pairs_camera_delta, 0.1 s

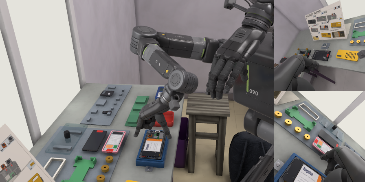R 51 149 1002, 7 89 45, -98 -3 21, 70, tips 15 -11 123, 17 103 125, 5 44 79, -10 40 66, -22 39 59. L 221 -17 711, 7 89 45, 84 -30 46, 96, tips 15 12 123, 21 -106 124, 4 -106 125, -13 -107 122, -28 -104 102. Base. Camera 660, -7 -89 -45

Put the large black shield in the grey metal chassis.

R: position x=+0 y=+0 z=+0 rotation rx=+0.1 ry=+0.0 rz=+0.0 grip=-1 thumb thumb_x=+0 thumb_y=+0 thumb_z=+0 index index_x=-1 index_y=+1 index_z=+0 middle middle_x=+1 middle_y=-1 middle_z=-4 ring ring_x=+0 ring_y=+0 ring_z=+0 little little_x=+1 little_y=-1 little_z=+0 | L: position x=+0 y=+0 z=+0 | base forward=+0 left=+0 turn_left=+0.0
